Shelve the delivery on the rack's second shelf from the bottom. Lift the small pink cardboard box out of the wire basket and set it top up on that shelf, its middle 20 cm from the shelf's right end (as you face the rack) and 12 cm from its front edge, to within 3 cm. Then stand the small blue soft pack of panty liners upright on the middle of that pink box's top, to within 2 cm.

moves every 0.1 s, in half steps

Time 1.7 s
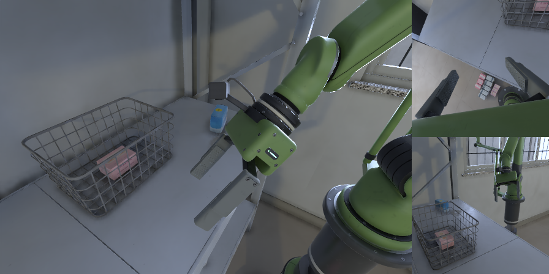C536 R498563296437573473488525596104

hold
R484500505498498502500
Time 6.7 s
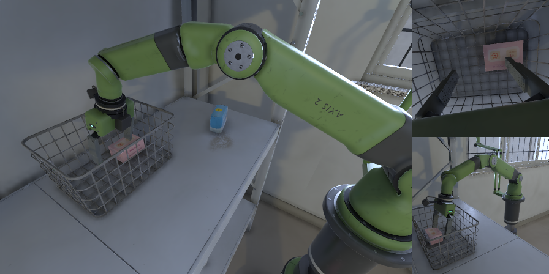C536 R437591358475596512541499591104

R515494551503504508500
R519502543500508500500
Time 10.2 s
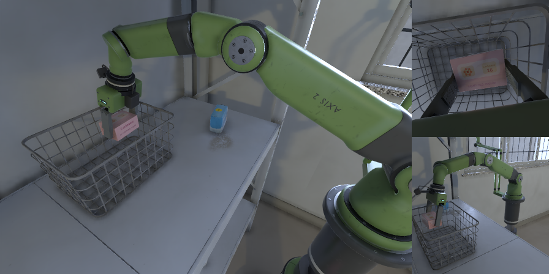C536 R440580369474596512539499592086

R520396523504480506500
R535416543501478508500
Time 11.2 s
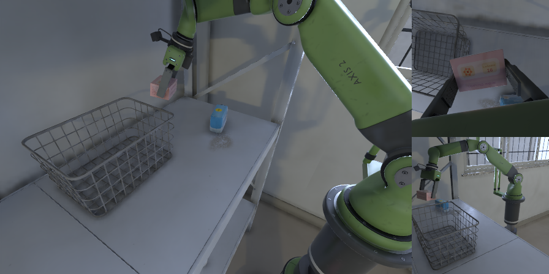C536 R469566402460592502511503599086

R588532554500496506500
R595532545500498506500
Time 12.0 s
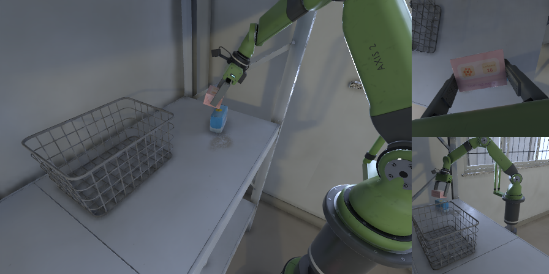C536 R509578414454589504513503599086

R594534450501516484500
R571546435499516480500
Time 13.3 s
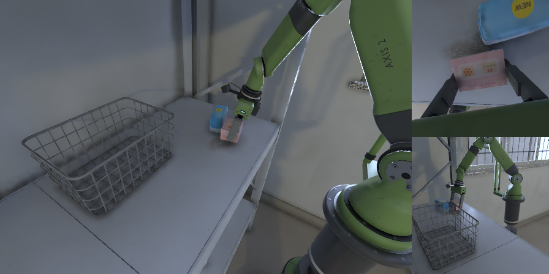C536 R526601394477597508530500596086

R500522500500500502500
R500518500
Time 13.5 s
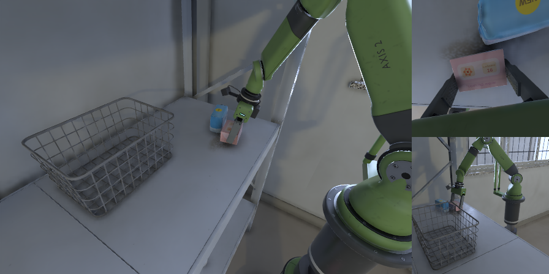C536 R526602394477597508530500596086

R500516502
R500510500
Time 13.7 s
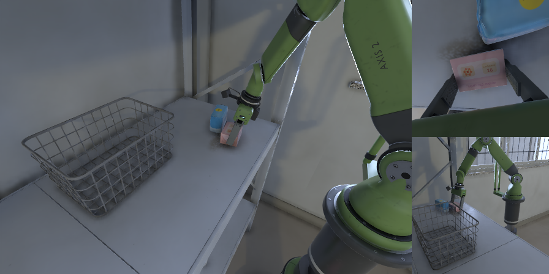C536 R526604394476597507530500595086

R500506500
R500502500
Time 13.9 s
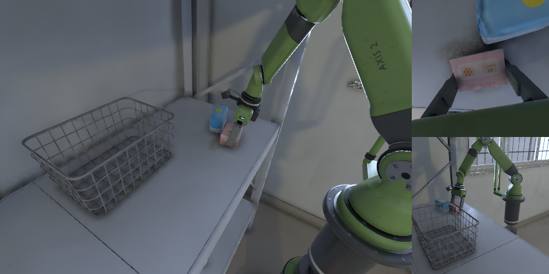C536 R526605394476597508530500596086

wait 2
R500502500500500500519
hold
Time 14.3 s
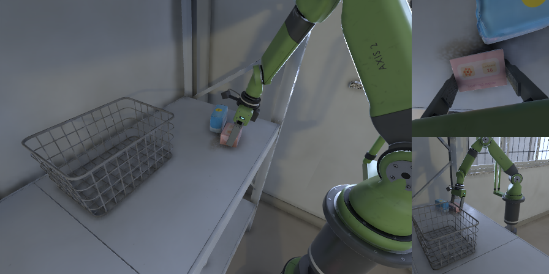C536 R526605394476597507530500596086

hold
hold
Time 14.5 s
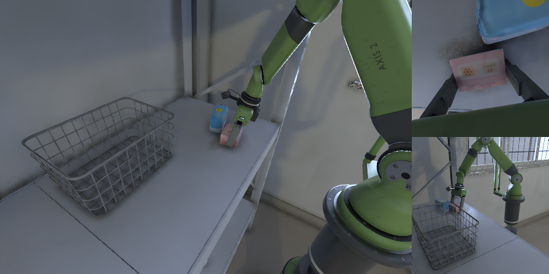C536 R526606394476597507530500596093

hold
hold
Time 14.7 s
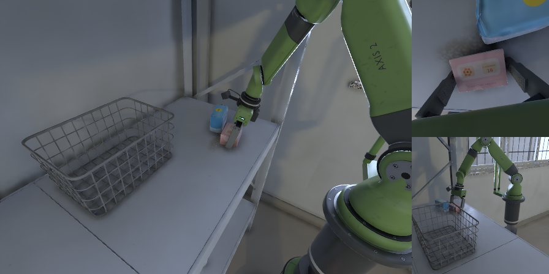C536 R526606394476597507530500596104

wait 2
R498470502500502506500
R494438506501504512500
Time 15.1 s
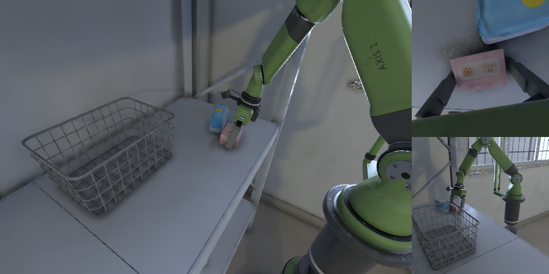C536 R526604394475596507530501595104

R489414511503506520500
R483402515502506528500
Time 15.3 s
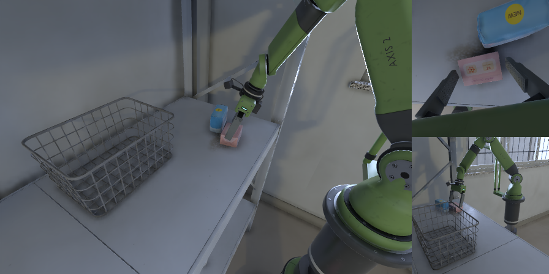C536 R524595395468594509532502595104

R474392524502498534500
R470394534506486534478
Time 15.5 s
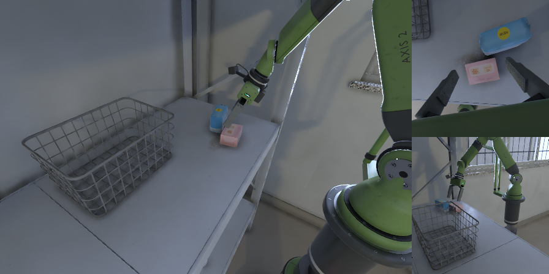C536 R522583397457590510532505595104

R471430540517462519500
R475470546528440504500
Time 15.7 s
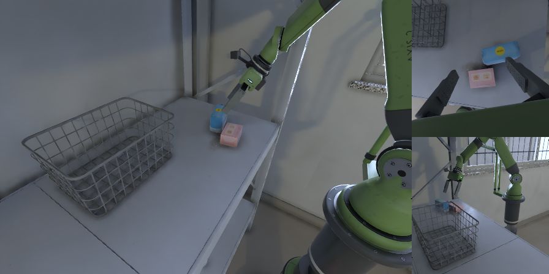C536 R519575401448585509520502598103

R483512543535432486500
R489536537538434477500
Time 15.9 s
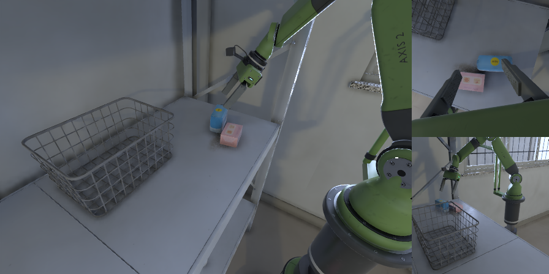C536 R517575406450586506495490599082

R492546534538434471500
R494548532538436467500
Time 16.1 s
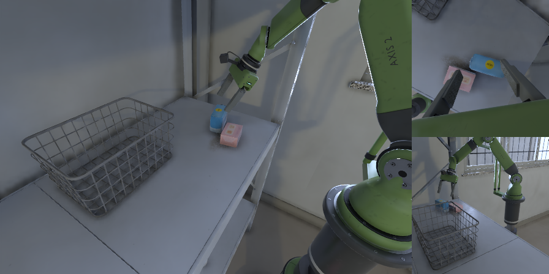C536 R516580410457590507470478593082

R494544528537440462500
R494536524533446460500
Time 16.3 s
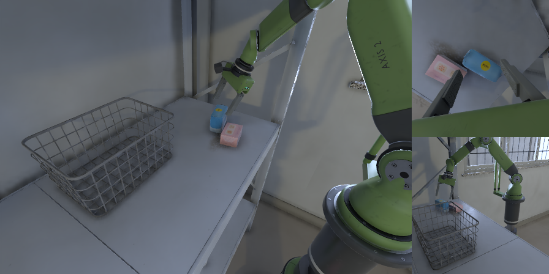C536 R515585413467594511447472580082

R495524520527450456500
R493510518523452453500
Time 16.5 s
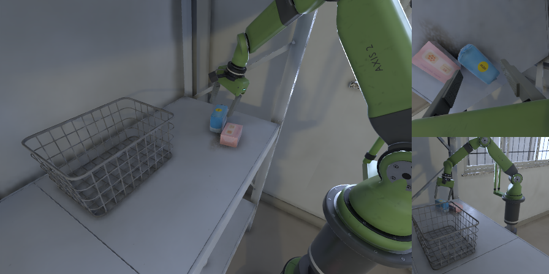C536 R515588415480597516429474565082

R493498514521456453500
R495490510523462455500
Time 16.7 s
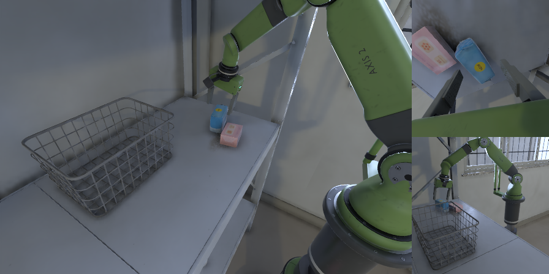C536 R514588416493597522415483550082

R497490508523468461500
R501492508520474469500
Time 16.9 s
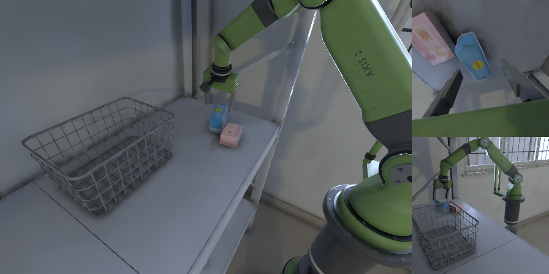C536 R513587417504595530408492539082

R504496506516480477500
R504498504511486485500
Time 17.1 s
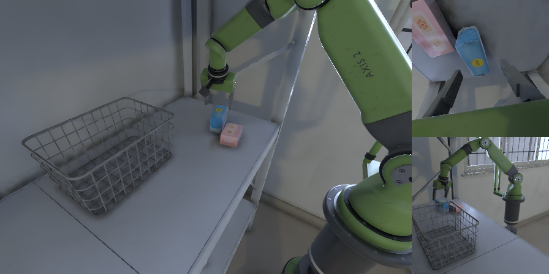C536 R514586418510593536405498531082

R502500502507492492500
hold
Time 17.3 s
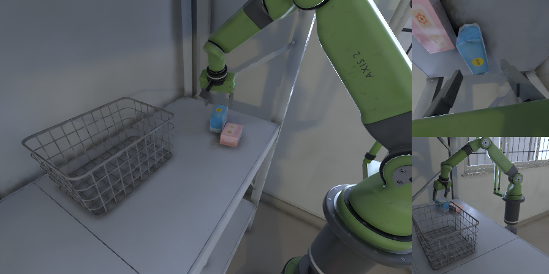C536 R514586418511591539404500528082

hold
R502522500
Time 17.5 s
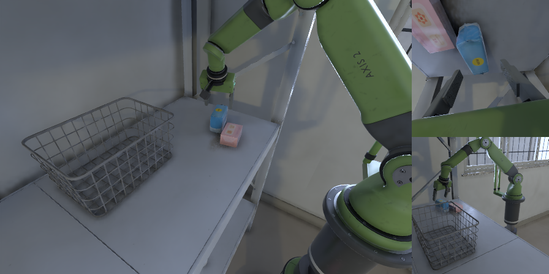C536 R514586418511591539404500528082

R504544500500498500500
R504554500
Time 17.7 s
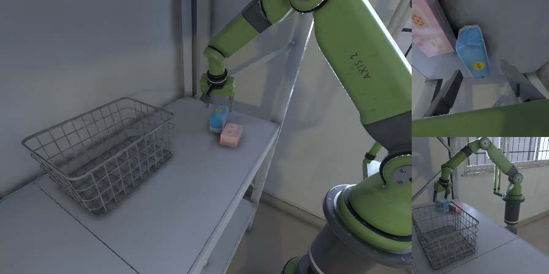C536 R514591418511591539404500527082

R502548500500498502500
R502538500
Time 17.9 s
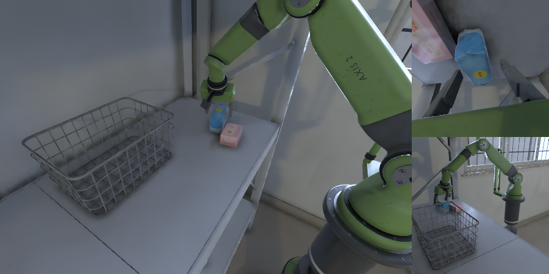C536 R515595418511591539404500527082

R502528500500498500500
hold
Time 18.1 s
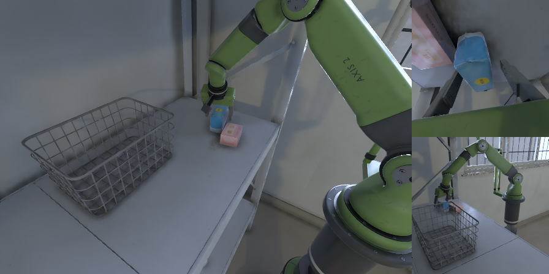C536 R515599418510591539403500526082

R500506500
R500500500
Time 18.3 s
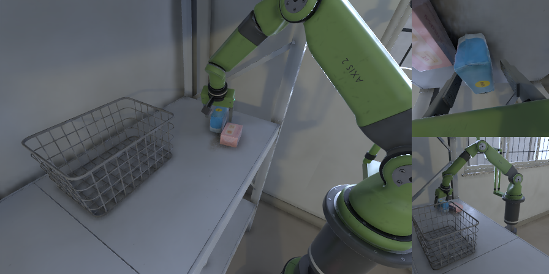C536 R515600418510591539403500526082

hold
R500500500500500500460
R500500500500500500460
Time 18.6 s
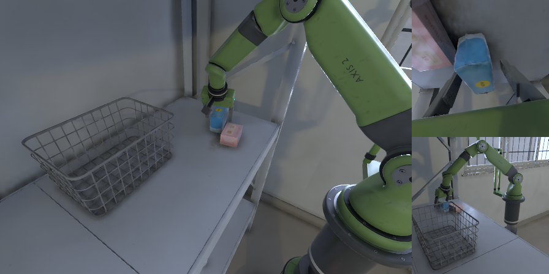C536 R515600418510591539403500526082

R500500500500500500460
R500500500500500500464
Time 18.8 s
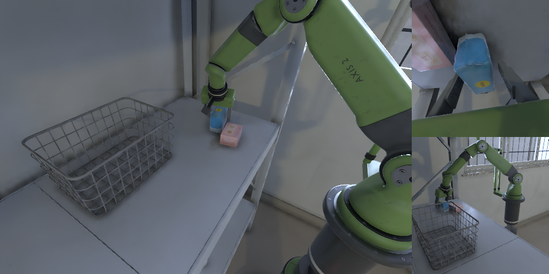C536 R515600418510591539403500526071

hold
hold
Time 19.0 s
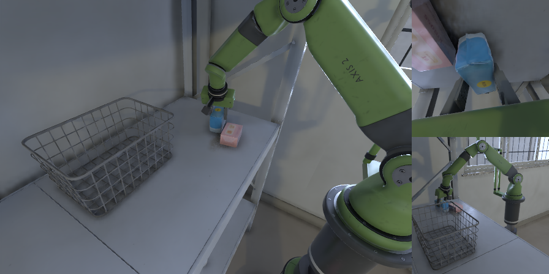C536 R515600418510591539403500526042

R500500500500500500497
hold
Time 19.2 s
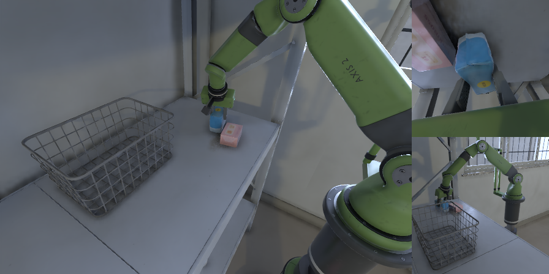C536 R515600418510591539403500526040

hold
hold
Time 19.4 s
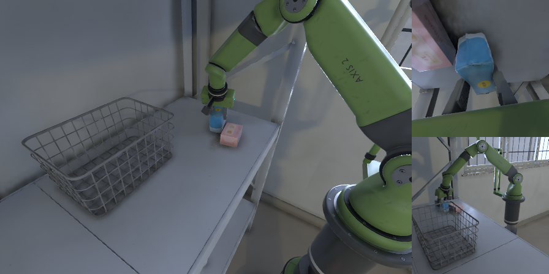C536 R515600418510591539403500526040

hold
hold
R496482502506502506500
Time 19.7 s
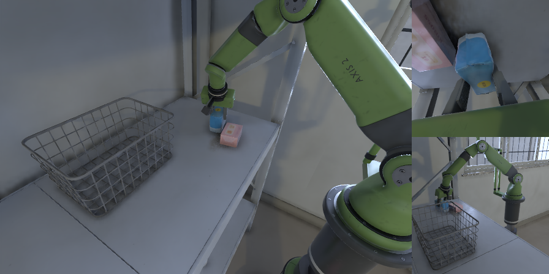C536 R515600418510591539403500526040

R494468502511504511500
R492468501515502517500
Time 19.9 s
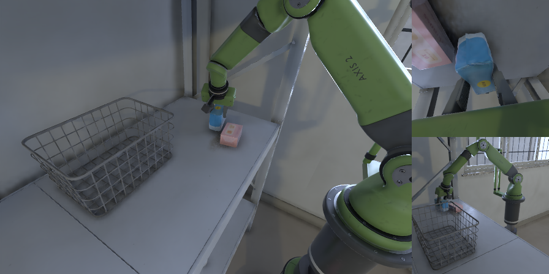C536 R514596418507590543404495527040

R490476503517500521500
R492478503518496523500
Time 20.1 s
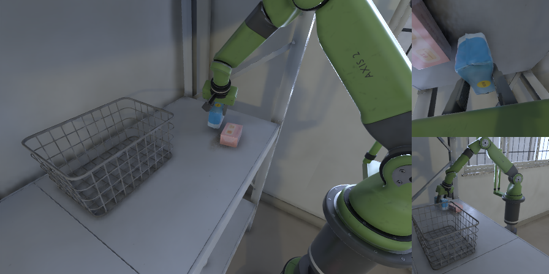C536 R513594419501588548405486526040

R492476501518490523500
R496472500517484517500
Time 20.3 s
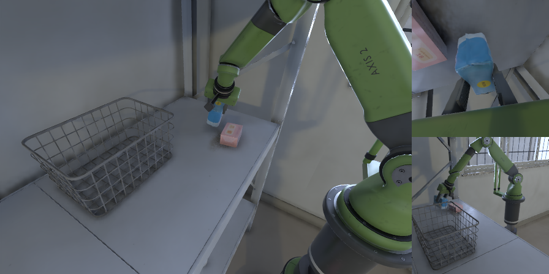C536 R513591419492584554405477522040

R500466498515478509500
R507456492516472499500
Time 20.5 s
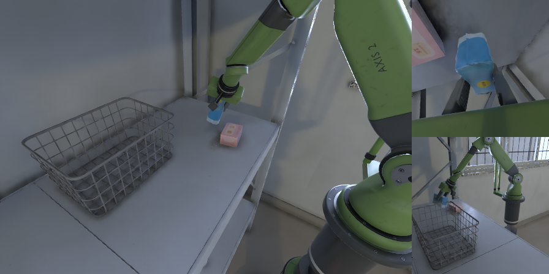C536 R512588419484580558405472513040

R513452485517468491500
R520460473511472487500
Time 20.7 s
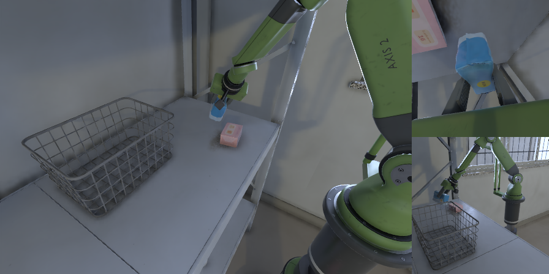C536 R514583417479577560403474500040

R525472462501478482500
R525488458495488484500
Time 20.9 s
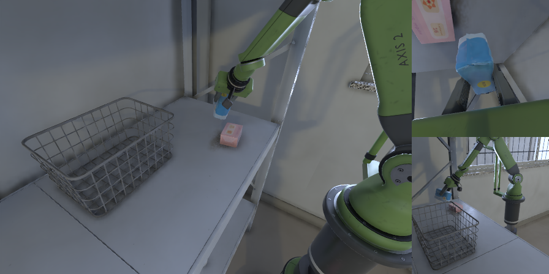C536 R516580414479578559402480492040

R523502455489496485500
R523512455485502485500
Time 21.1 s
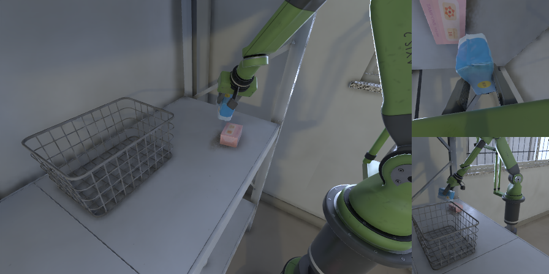C536 R519579409482581556402485491040

R521514453483504485500
R523516451483504485500
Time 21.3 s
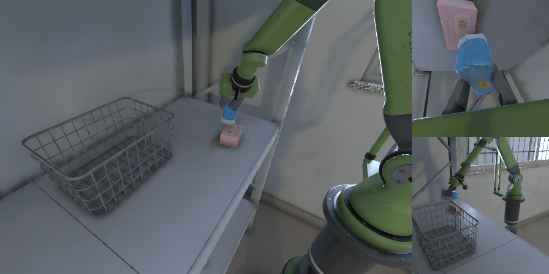C536 R521581404488585552401490493040

R523514455483504485500
R521512463485502485500
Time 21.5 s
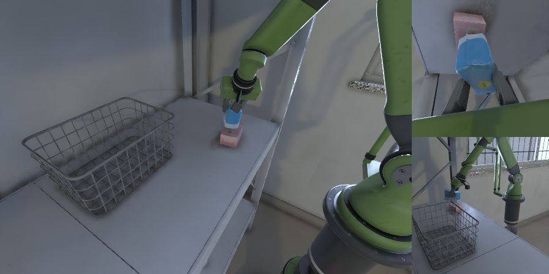C536 R524582399493588547400495495040

R516508473487500489500
R507506484492500493500
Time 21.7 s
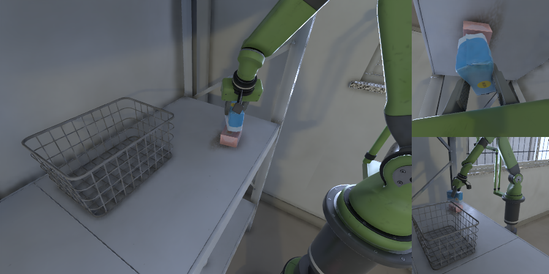C536 R525583396497591542400499495040

R502502496
hold
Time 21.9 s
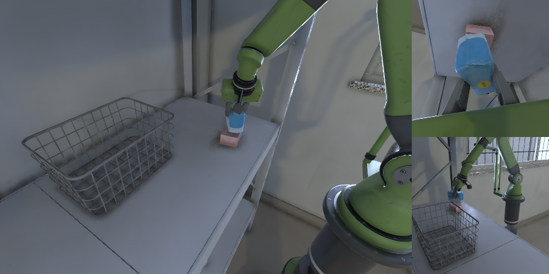C536 R526584396498591541400500495040

hold
R500500500
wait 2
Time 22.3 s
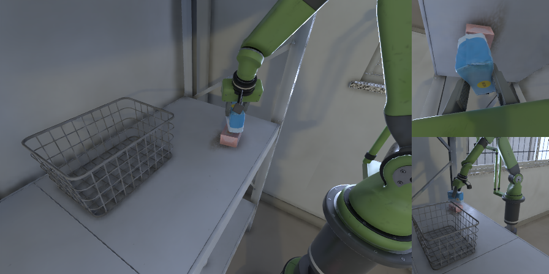C536 R526584396498591541400500495040

hold
hold
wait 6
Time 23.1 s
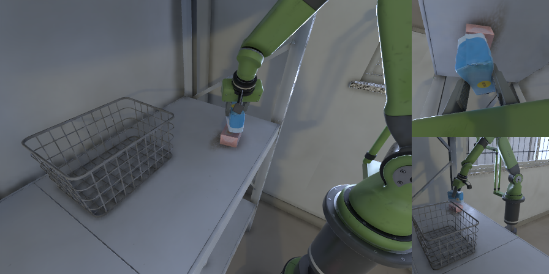C536 R526584396498591541400500495040

hold
hold
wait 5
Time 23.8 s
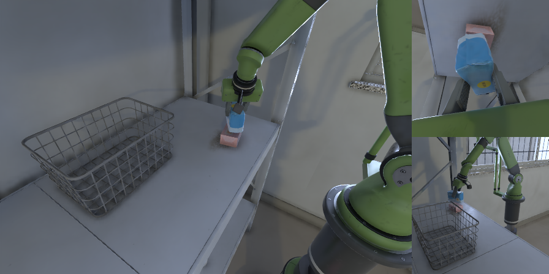C536 R526584396498591541400500495040

hold
hold
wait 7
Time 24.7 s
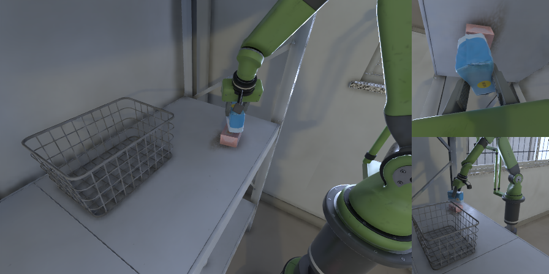C536 R526584396498591541400500495040

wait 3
R500510500
R500520500
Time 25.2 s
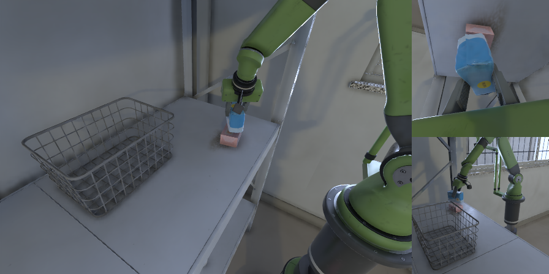C536 R526584396498591541400500495040

R500524498498498500500
R500520500
